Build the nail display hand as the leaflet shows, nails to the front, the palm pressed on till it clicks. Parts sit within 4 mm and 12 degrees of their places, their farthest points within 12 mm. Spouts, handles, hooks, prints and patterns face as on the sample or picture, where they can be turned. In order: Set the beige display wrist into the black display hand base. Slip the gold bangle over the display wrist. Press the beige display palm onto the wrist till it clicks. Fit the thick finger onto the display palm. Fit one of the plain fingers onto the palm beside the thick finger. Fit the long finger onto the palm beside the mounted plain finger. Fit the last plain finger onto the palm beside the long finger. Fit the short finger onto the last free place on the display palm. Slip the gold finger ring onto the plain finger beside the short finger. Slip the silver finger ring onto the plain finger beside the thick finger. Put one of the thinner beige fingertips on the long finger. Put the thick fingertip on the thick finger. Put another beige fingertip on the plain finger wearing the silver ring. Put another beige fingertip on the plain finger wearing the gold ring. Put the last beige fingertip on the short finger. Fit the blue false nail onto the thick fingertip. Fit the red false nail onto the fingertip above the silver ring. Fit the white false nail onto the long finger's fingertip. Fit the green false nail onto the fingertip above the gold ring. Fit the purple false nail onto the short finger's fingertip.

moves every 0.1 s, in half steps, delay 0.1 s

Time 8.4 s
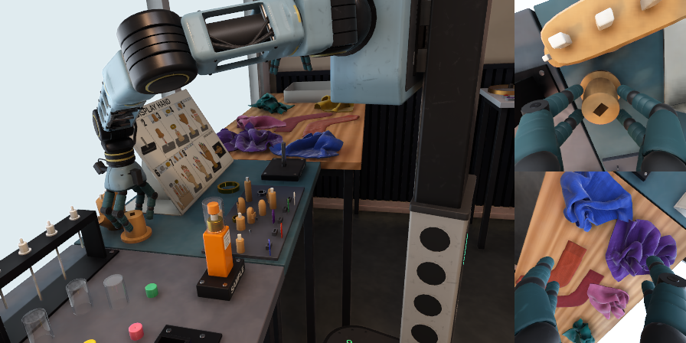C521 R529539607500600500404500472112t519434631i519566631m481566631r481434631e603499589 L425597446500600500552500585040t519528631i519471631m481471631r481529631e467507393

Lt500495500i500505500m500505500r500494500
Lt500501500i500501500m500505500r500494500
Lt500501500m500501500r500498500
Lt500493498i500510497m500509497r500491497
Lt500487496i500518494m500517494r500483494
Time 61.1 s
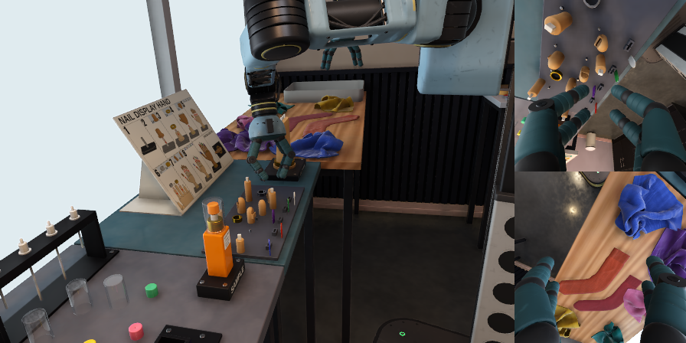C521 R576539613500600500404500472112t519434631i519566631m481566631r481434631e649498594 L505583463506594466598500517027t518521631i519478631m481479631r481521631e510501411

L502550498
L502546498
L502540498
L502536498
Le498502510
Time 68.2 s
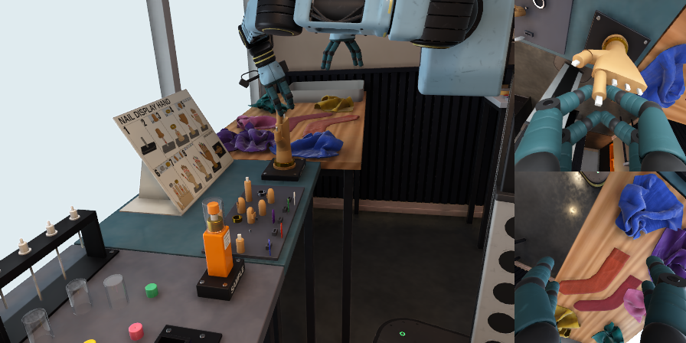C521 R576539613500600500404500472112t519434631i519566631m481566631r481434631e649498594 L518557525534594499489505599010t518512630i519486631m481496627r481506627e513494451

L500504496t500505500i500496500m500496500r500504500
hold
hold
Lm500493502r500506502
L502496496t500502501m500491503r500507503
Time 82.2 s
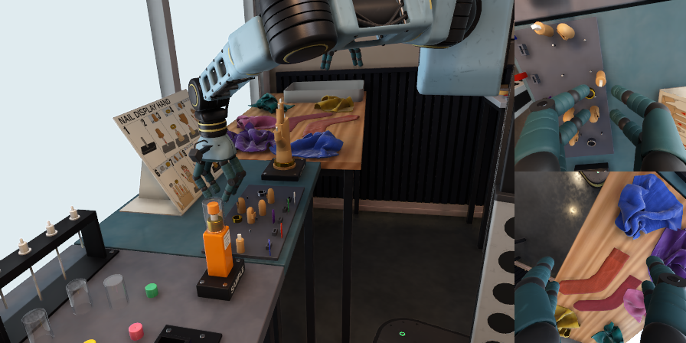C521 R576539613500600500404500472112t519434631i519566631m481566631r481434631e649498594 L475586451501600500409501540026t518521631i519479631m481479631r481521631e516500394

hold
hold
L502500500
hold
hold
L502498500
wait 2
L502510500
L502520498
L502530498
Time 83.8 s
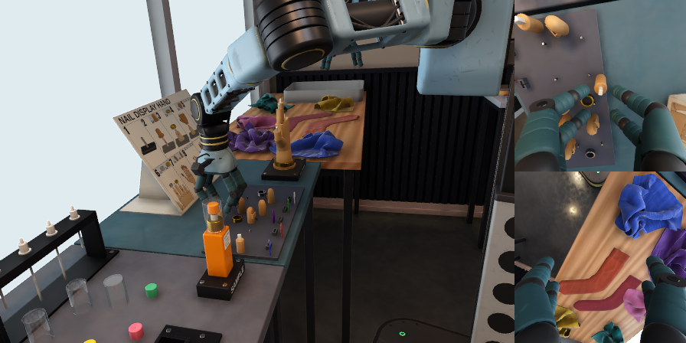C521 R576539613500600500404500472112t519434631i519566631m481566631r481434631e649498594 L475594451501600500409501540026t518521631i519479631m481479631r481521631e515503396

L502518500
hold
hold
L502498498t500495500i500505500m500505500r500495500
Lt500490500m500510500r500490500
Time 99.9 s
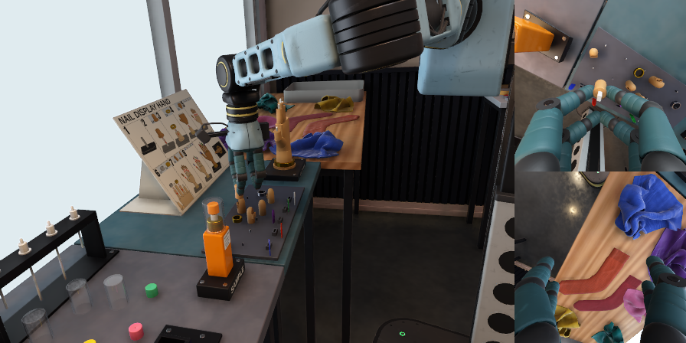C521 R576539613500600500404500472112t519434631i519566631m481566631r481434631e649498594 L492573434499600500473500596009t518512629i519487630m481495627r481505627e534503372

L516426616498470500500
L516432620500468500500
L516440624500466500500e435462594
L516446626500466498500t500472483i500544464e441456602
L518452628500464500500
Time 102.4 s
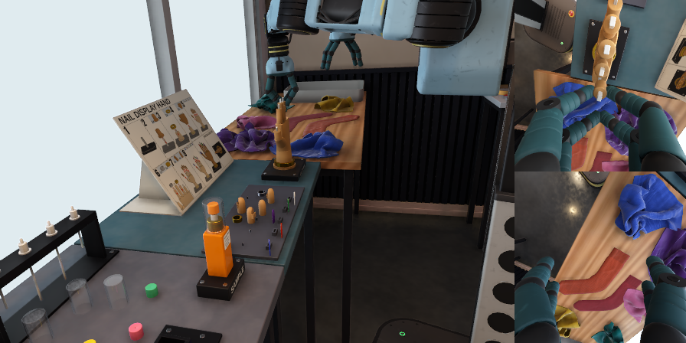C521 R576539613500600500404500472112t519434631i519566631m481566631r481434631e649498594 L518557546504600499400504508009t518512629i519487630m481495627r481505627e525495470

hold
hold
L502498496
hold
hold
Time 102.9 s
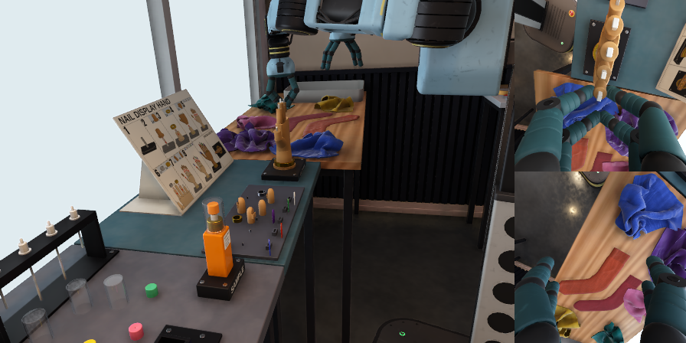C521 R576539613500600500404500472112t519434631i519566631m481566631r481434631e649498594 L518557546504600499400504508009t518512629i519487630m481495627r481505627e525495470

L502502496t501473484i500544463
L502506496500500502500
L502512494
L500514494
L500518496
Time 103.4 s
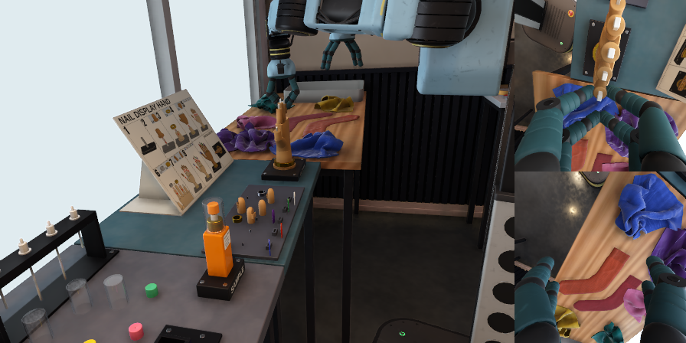C521 R576539613500600500404500472112t519434631i519566631m481566631r481434631e649498594 L518558545503600499400503508009t519512629i519487630m481495627r481505627e525495470

L500514496
L502510496
hold
hold
hold
L500508496
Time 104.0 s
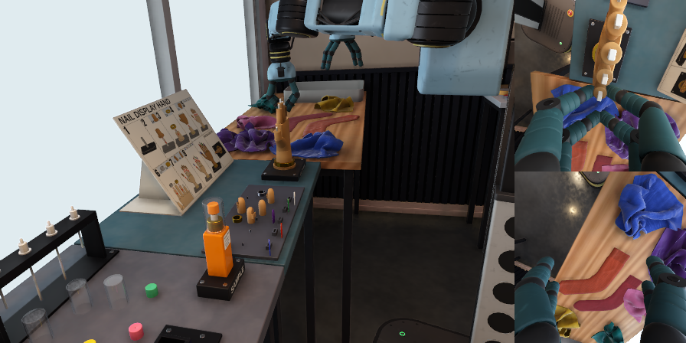C521 R576539613500600500404500472112t519434631i519566631m481566631r481434631e649498594 L518560545503600499400503508009t519512629i519487630m481495627r481505627e525496470

L500514496
L500518496
L500520496
hold
hold
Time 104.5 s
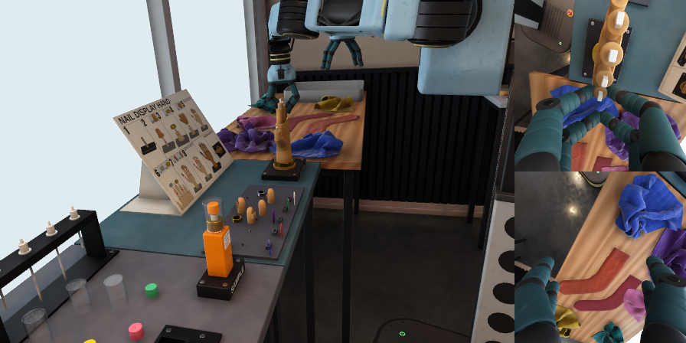C521 R576539613500600500404500472112t519434631i519566631m481566631r481434631e649498594 L518562545503600498400503508009t519513629i519488630m481495627r481505627e525497470

L500514498
Lt499471482i500542467
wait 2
L500508498
L500502498t500477488i500535477m500527480r500472480
Lt500492497i500513495m500510495r500490495
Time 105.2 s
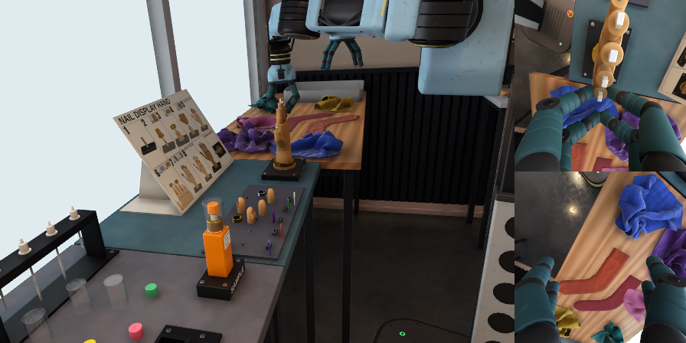C521 R576539613500600500404500472112t519434631i519566631m481566631r481434631e649498594 L518562545503600498400503508009t518512629i519487630m481495627r481505627e525497471

Lt500501500i500499500m500499500r500501500
Lt500503500i500497500m500497500r500503500
Lt500504500i500497500m500497500r500503500
hold
L502500496
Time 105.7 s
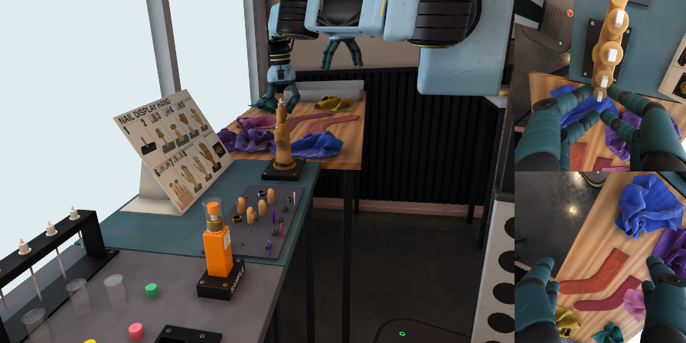C521 R576539613500600500404500472112t519434631i519566631m481566631r481434631e649498594 L518562545503600498400503508016t519516629i519484630m481492628r481508628e525497470

Lt500499500
L502494496t500499500m500495501r500505501
L502482496t500501501i500498500m500492502r500508502
L502468496t500504502i500496501m500490503r500510503
L502452496t500505501m500491502r500509502e504474500
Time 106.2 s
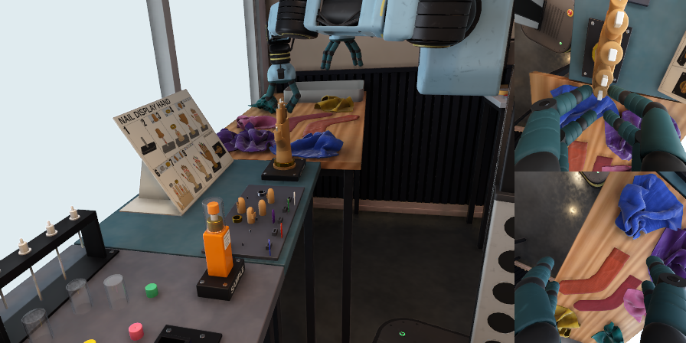C521 R576539613500600500404500472112t519434631i519566631m481566631r481434631e649498594 L518561545503600499400503508019t519517630i519482630m481487629r481514629e524497470

L500440494e504470500
L496428488500496500500t500502500i500498500m500496501e502462492
L491422476500492500500
L483428455502486500500
L474440431502478500500r500501500
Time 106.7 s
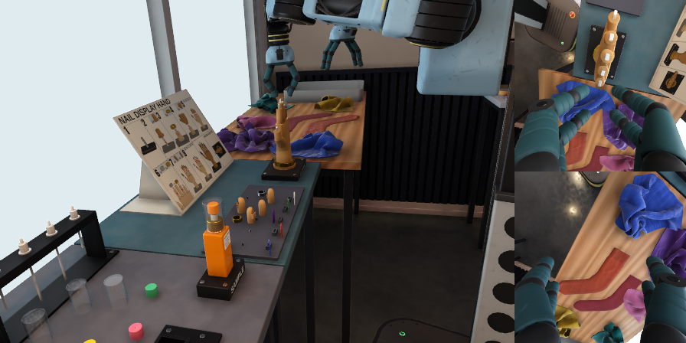C521 R576539613500600500404500472112t519434631i519566631m481566631r481434631e649498594 L517547543503600499400503505027t519521631i519479631m481479631r481521631e524489468

L461464405504470500500
L453486387504464500500
L448508378502460500500
L448522376502460500500
L450534379502460502500
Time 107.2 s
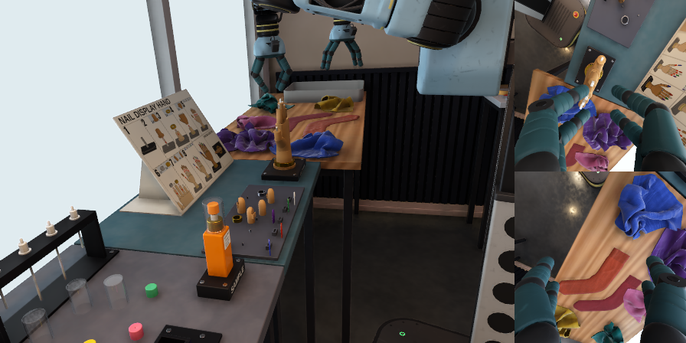C521 R576539613500600500404500472112t519434631i519566631m481566631r481434631e649498594 L508542523502600503402502482027t519521631i519478631m481479631r481522631e514483447

L450544381502460502500
L452550383500462502500
L452554383500462502500
L454558385500464502500e503520404
L455564389502464502500
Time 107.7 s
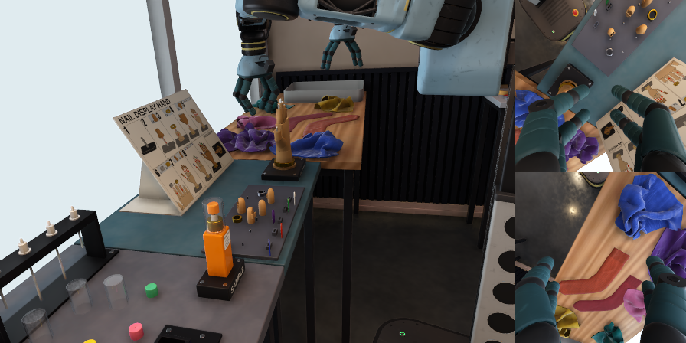C521 R576539613500600500404500472112t519434631i519566631m481566631r481434631e649498594 L497551498499600505411501454027t519521631i519478631m481479631r481522631e510487422

L455568391502464502500
L457570395502464502500
L459574397500466502500
L459578401500468504500
L459582403500468504500
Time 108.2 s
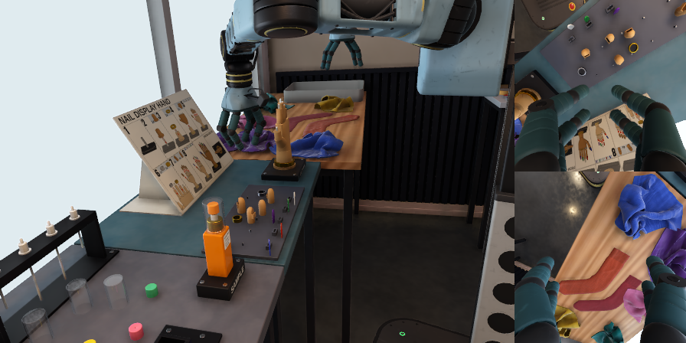C521 R576539613500600500404500472112t519434631i519566631m481566631r481434631e649498594 L487567475496600506426501432027t519521631i519478631m481479631r481522631e513493403

L463588409500470504500
L470590421500474502500
L476590435500478502500e508522486
L483574457500486502500
L491556474500492502500
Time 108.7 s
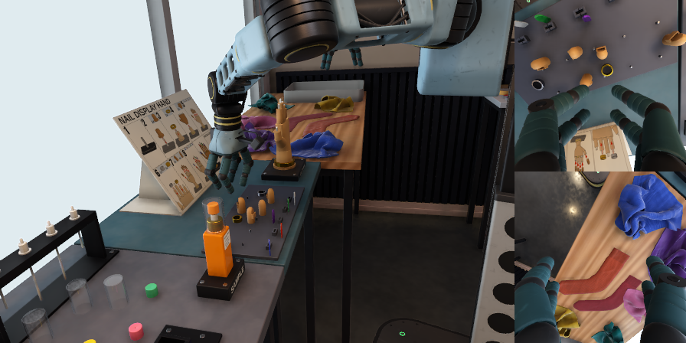C521 R576539613500600500404500472112t519434631i519566631m481566631r481434631e649498594 L480586458494600505441501419027t519521631i519478631m481479631r481522631e516500393

L498532490
hold
L502502498
hold
hold
L502512500
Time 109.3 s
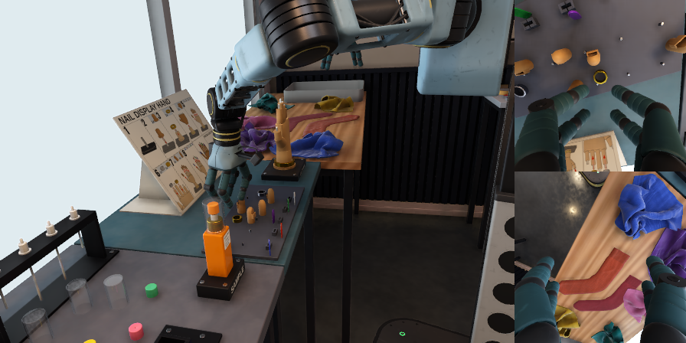C521 R576539613500600500404500472112t519434631i519566631m481566631r481434631e649498594 L479592456493600505443500418027t519521631i519478631m481479631r481522631e516502393

L500526500
L500542500
L502546498
L502544498
L504534498
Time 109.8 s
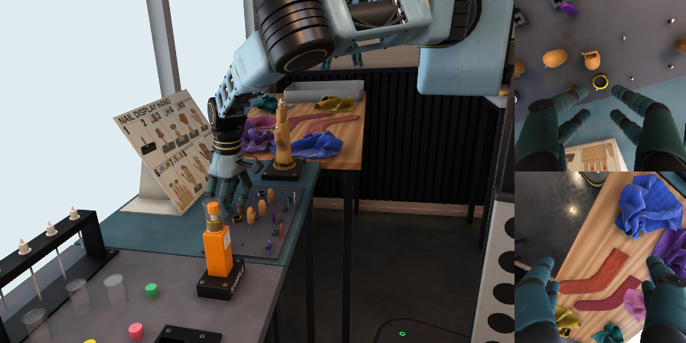C521 R576539613500600500404500472112t519434631i519566631m481566631r481434631e649498594 L479598456493600505443500418027t519521631i519478631m481479631r481522631e515504396

L502520498
hold
hold
Lt500496500i500505500m500505500r500496500
hold
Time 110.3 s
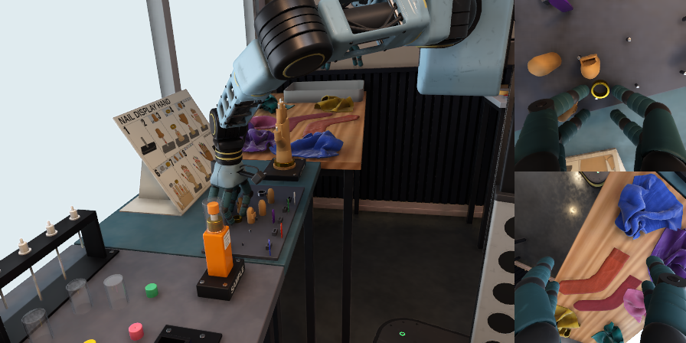C521 R576539613500600500404500472112t519434631i519566631m481566631r481434631e649498594 L479602456493600505443500418027t519522631i519478631m481479631r481522631e514505397

Lt500496500m500505500
Lt500496500i500505500m500505500r500496500
Lt500501500i500501500m500505500r500496500
Lt500501500m500505500r500496500
Lm500505500r500496501
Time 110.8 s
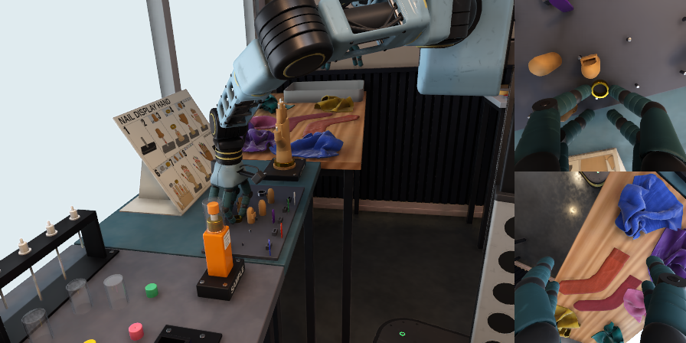C521 R576539613500600500404500472112t519434631i519566631m481566631r481434631e649498594 L479602456493600505443500418020t519518631i519481632m481486631r481516631e514505397

Lm500505500r500496501
Lm500505500r500496500
Lm500505500r500494500
Lm500505500r500494500
Lr500495500
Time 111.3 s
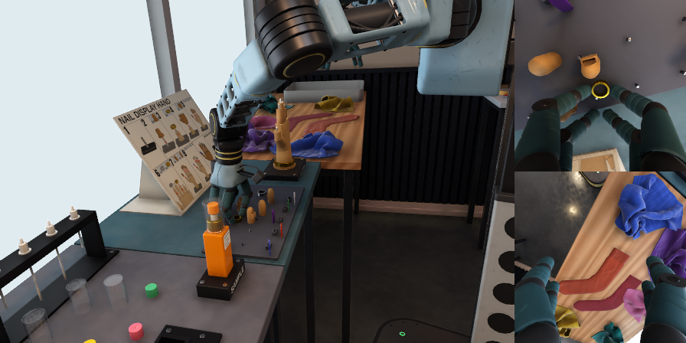C521 R576539613500600500404500472112t519434631i519566631m481566631r481434631e649498594 L479602456493600505443500418022t519519631i519481631m481493631r481510631e514505397

Lt500498500i500504499m500503499r500498499
Lt500496499i500507498m500505497r500495497
hold
Lt500496499m500505498
L502500500
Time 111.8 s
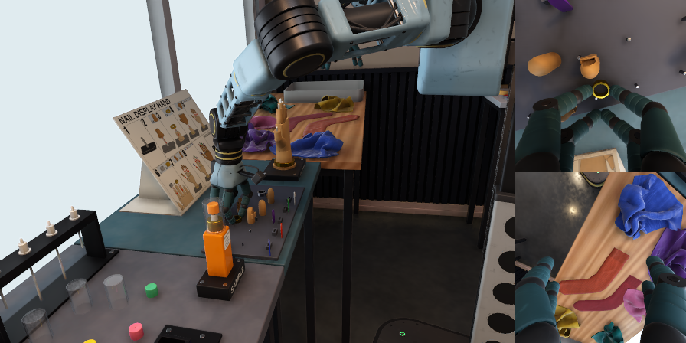C521 R576539613500600500404500472112t519434631i519566631m481566631r481434631e649498594 L479602456493600505443500418019t519518631i519483631m481495631r481508631e514505397

hold
hold
L502492500
L502482500
L500474500
L502470498
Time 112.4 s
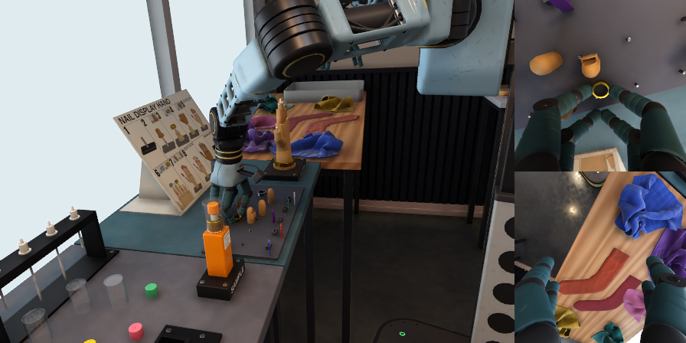C521 R576539613500600500404500472112t519434631i519566631m481566631r481434631e649498594 L479601456493600505443500418019t519518631i519483631m481495631r481508631e515505397

L502464500
L504454506
L511434522500504500500
L519418539500508500500e498472506
L528406559500512500500e492468516
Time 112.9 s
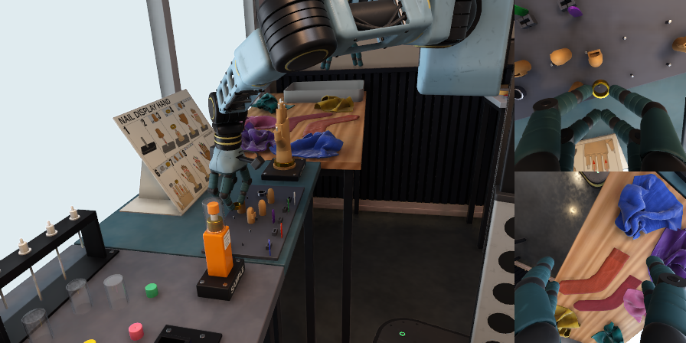C521 R576539613500600500404500472112t519434631i519566631m481566631r481434631e649498594 L479593457493600505443500418019t519518631i519483631m481495631r481508631e516503394

L534404575500516500500e487462530
L539406585500518500500
L541412591500520500500
L543418595500520498500
L545422599500520498500
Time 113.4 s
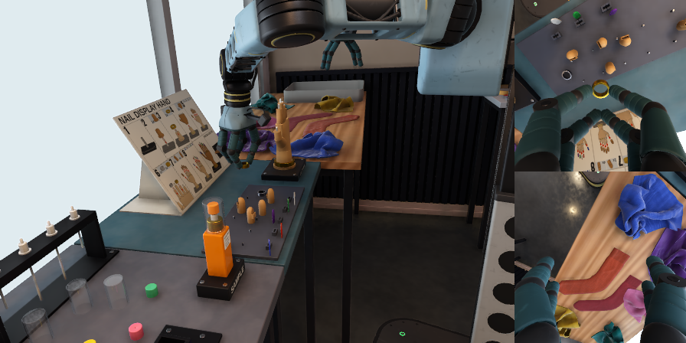C521 R576539613500600500404500472112t519434631i519566631m481566631r481434631e649498594 L486572473493600506434500425019t519518631i519483631m481495631r481508631e513495400

L545426601500520498500
L547430605500522500500
L547434607500522500500
L549438607502522500500e497468596
L549442609502522498500
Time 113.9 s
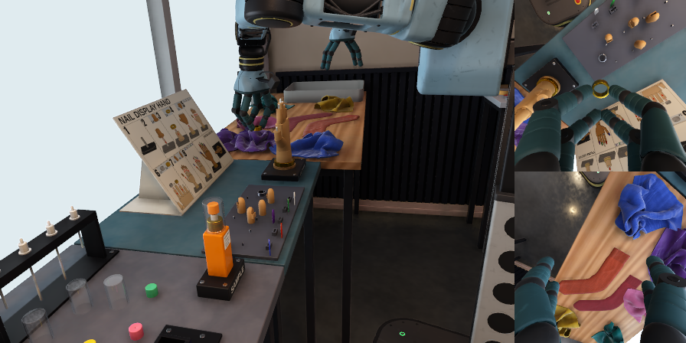C521 R576539613500600500404500472112t519434631i519566631m481566631r481434631e649498594 L496557496494600506423500436019t519518631i519483631m481495631r481508631e510489417

L551446608502524498500
L551452610502524500500
L551458612502524500500
L547470607502522500500
L545484599502520500500
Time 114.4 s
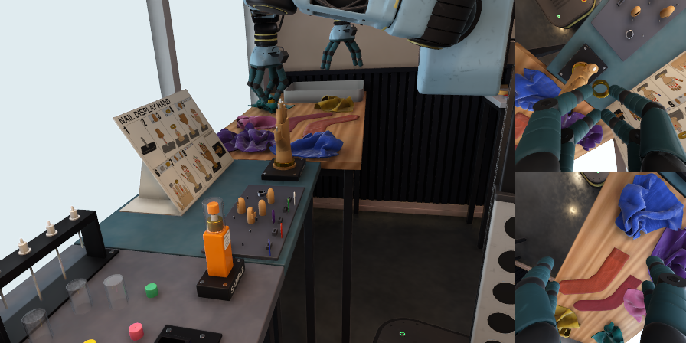C521 R576539613500600500404500472112t519434631i519566631m481566631r481434631e649498594 L506545520496600507413500451019t519518631i519483631m481495631r481508631e512484440

L539502581502518500500
L530518565502514500500
L519528541502510500500
L511534522
L504524506
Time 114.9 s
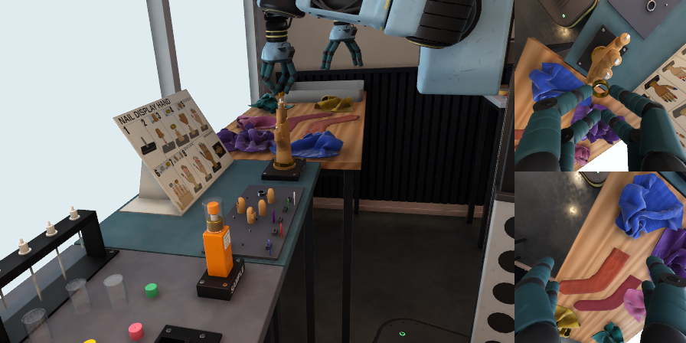C521 R576539613500600500404500472112t519434631i519566631m481566631r481434631e649498594 L514546538498600507407501462019t519518631i519483631m481495631r481508631e518486457

hold
hold
hold
hold
hold
hold
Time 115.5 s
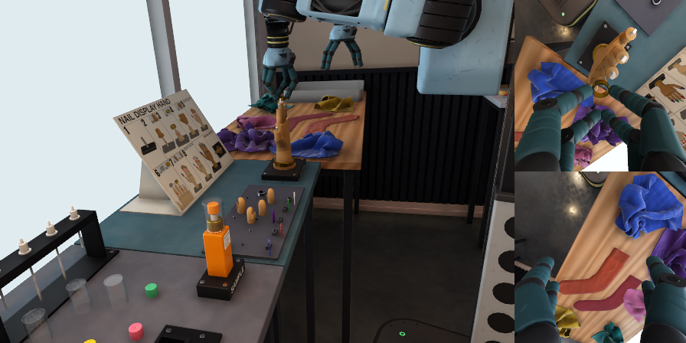C521 R576539613500600500404500472112t519434631i519566631m481566631r481434631e649498594 L515549539498600508407501463019t519518631i519483631m481495631r481508631e518488458

L500498494
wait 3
L502500496
hold
hold
L502500498498500502500
L502506498
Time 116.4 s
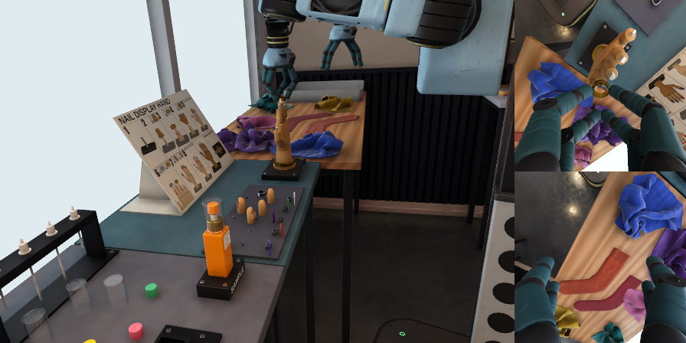C521 R576539613500600500404500472112t519434631i519566631m481566631r481434631e649498594 L515549539498600508407501463019t519518631i519483631m481495631r481508631e518487458

L502512498
L500518496
L500520496
L500524496
L502530496
